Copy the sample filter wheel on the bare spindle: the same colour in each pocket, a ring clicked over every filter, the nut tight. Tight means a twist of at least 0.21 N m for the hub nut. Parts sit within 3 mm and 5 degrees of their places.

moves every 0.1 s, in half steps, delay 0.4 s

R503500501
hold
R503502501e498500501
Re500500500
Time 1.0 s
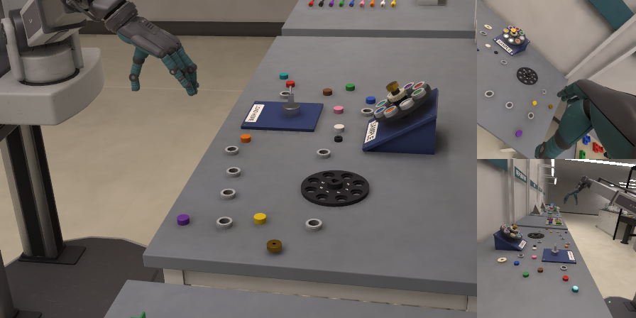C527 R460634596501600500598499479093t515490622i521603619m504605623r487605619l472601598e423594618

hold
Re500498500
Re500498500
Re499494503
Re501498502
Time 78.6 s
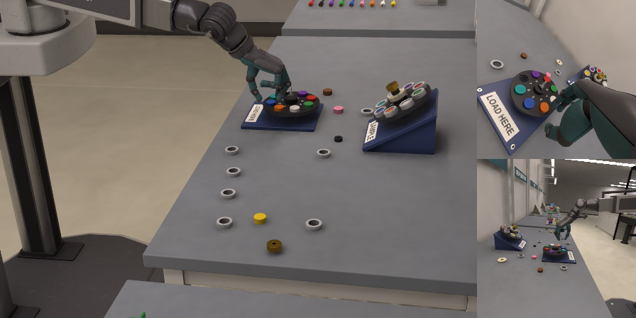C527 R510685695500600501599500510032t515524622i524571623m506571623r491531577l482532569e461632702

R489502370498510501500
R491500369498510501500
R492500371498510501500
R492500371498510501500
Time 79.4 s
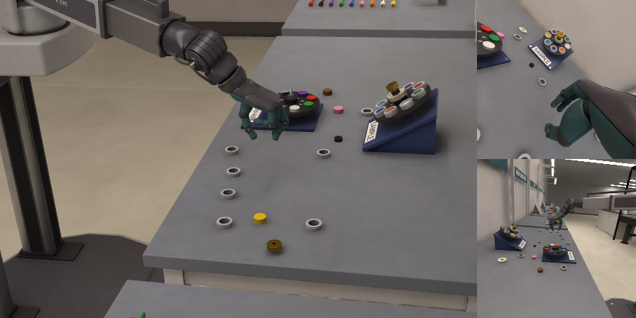C527 R505685640500600501600500497032t515524622i524571623m506571623r491532578l482532570e460632657

R492508377497510499500
R491524393498508501500
R494538413498506501500
R499548443498504501500
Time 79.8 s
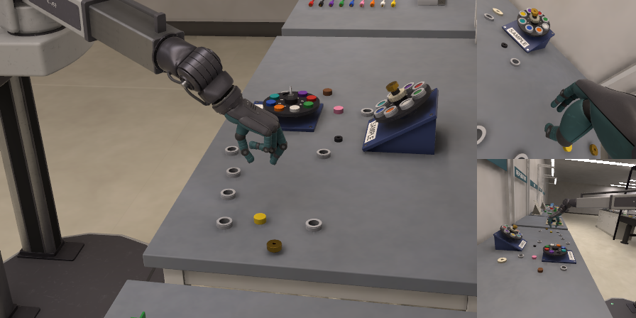C527 R503685613500600501599500490032t515524622i524571623m506571623r491532578l482532570e460633633

R499550468498504501500
R500532489
hold
R501500502
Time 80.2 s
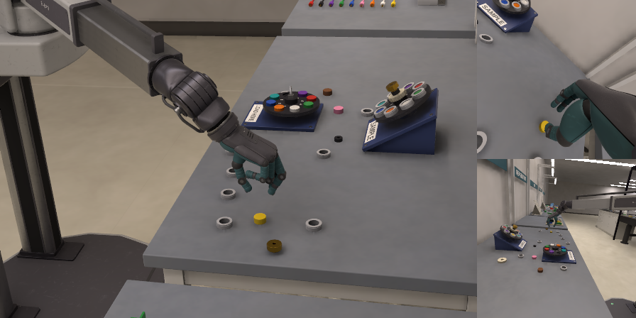C527 R502691591500600501599500485032t515524622i524571623m506571623r491532578l482532570e460637613

hold
hold
hold
hold
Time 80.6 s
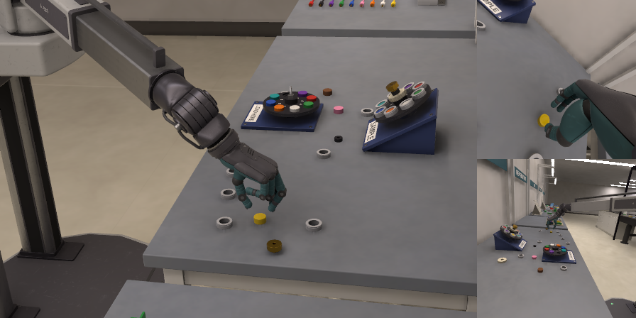C527 R501696589500600500599500483032t515524622i524571623m506571623r491532578l482532570e460643610

R503500503
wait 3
R497510503
R496522506
R498528505
R499526503
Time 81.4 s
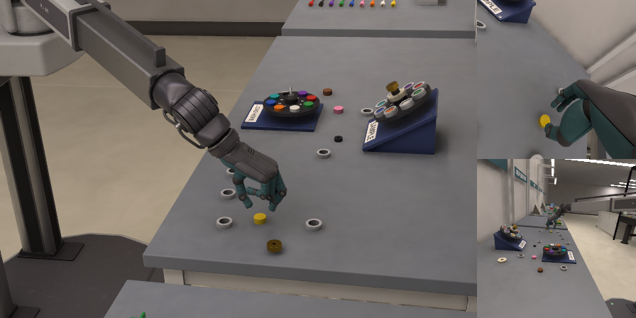C527 R502696589500600500599500483032t515524622i524571623m506571623r491532578l482532570e460643610

R500520500
R500512500
R501506502
hold
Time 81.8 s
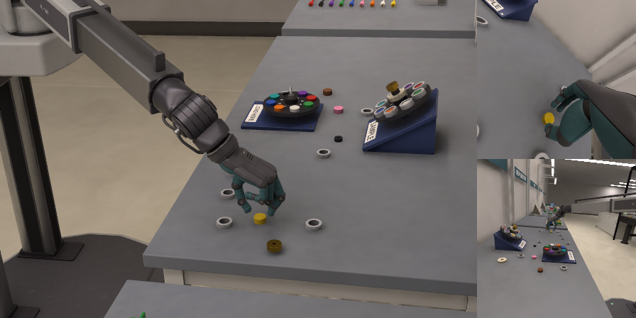C527 R501700590500600500599500483032t515524622i524571623m506571623r491532578l482532570e459646611

hold
R502500499
hold
hold
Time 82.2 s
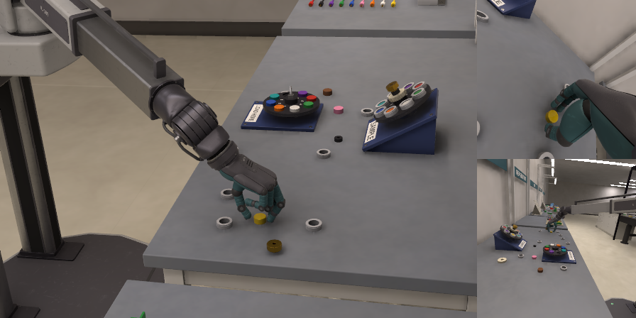C527 R501703590500600500599500483032t515524622i524571623m506571623r491532578l482532570e459649611

Rt500503500i500497500m500496500
Rt500505500i500496500m500495500
Ri500496500m500494500
Rt500504500i500496500m500494500
Rt500504500i500496500m500494500
Rt500504500i500496500m500494500
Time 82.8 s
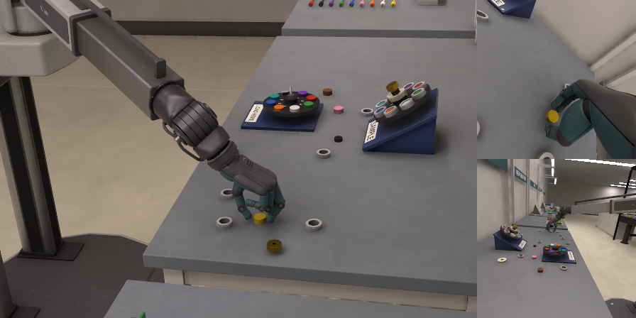C527 R501703590500600500599500483029t515525622i524569623m506569623r491532578l482532570e459649611

Rt500499500i500495499m500500499
hold
Rt500502499i500501500m500498499
Rt501508498i499501500m500495499r500499498l501500499
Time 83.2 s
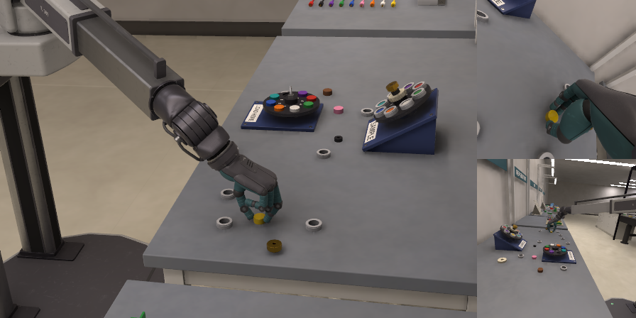C527 R501703590500600500599500483019t515529622i524564623m506563624r491532578l482532570e459649611

R501482502i499500500r500499496l501499497
R501452502t500506499i499498500l501499496
R504418511500496500500r500499496
R506394530500492500500r500499496l501500497
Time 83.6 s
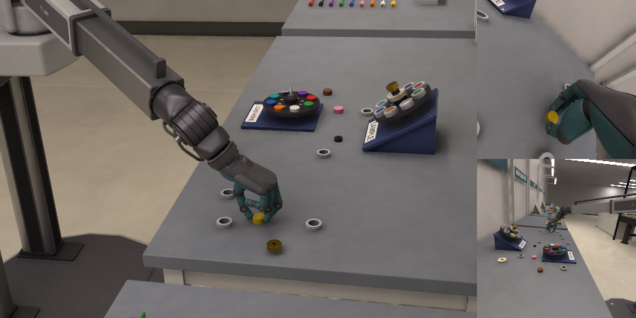C527 R501703590500600500599500483019t515528622i524562623m506563623r491532578l482532570e459649611

R511398560500484500500r500499496
R515420590500476500500
R519452612500470500500
R522480626502468499500
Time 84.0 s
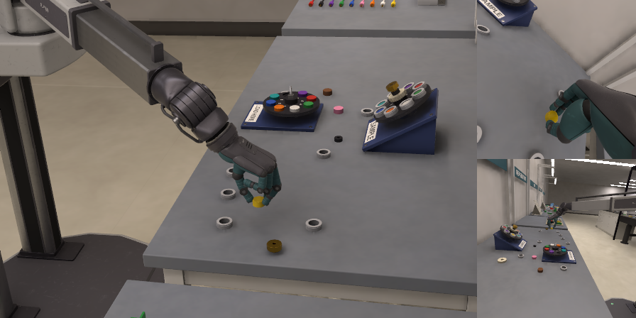C527 R501691591500600500599500485018t515530622i523563623m506562623r492530574l482531566e459641611

R522496632503466501500
R522502632503466501500
R523502634502464499500
R523502634502464499500
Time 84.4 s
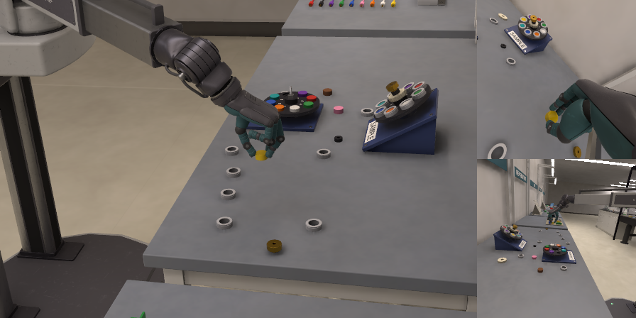C527 R504676611500600499600500503018t515530622i523562623m506562623r492530572l482531564e461626624

R522502632503464501500
R522502632503466501500
R522502632502466499500
R522502632502464499500
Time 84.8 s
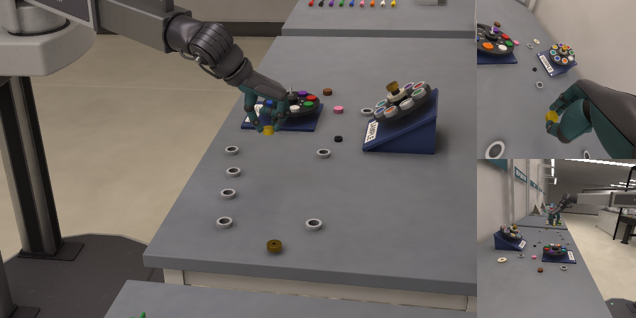C527 R508676639500600499596500528018t515529622i523562623m506562623r492530572l482531564e465625643

R522502632503464501500
R522502632503466501500
R522502632502466499500
R522502632502464499500
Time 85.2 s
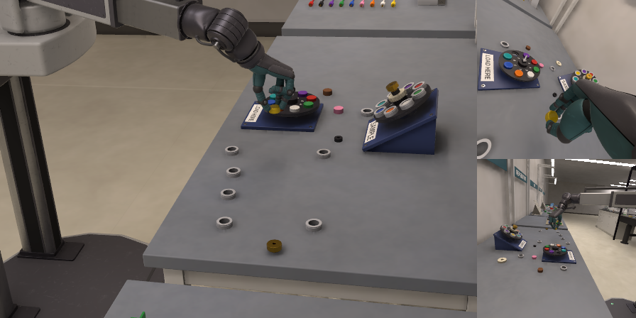C527 R513676667500600499586500550018t515529622i523562623m506562623r492530572l482531564e470625663

R521506630503466501500
R521510630503466501500
R519526618502468499500
R516548596502474499500
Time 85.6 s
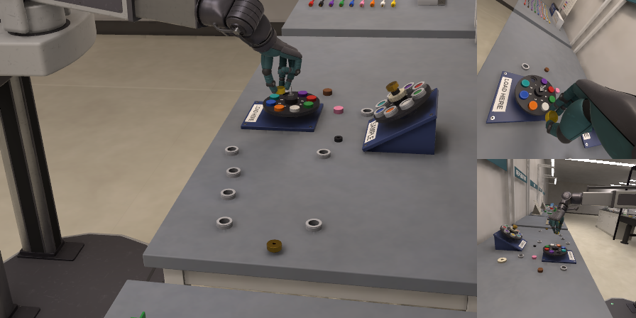C527 R517676695500600499571500570018t515529622i523562623m506562623r492530572l482531564e477625682

R513560565502482499500
R508564533
R502548512
R501524502500500500500
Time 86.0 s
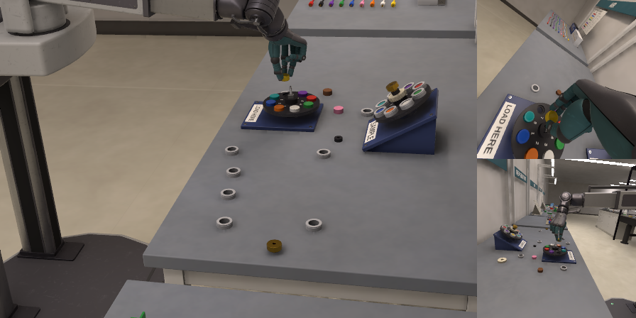C527 R521680720500600499552500585018t515529622i523562623m506562623r492530572l482531564e485627702

hold
hold
hold
hold
